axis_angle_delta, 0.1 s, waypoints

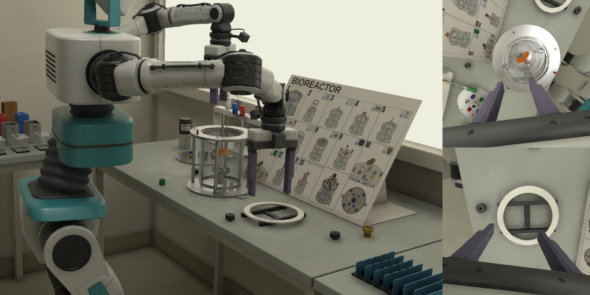R 465 -258 86, -2 -5 -100, 100 0 -2, 96. L 456 94 276, 0 0 -100, -76 -65 0, 55. Base. Camera -319 -1715 607, 39 89 -24, 92 -39 4

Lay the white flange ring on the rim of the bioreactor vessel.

right position: 1.4 0.9 -1.8; rotation: 0.77 -0.40 0.50 2.2
left position: 0.0 3.0 0.0; rotation: 0.28 0.94 0.20 0.5
base: 0.0 0.0 0.1
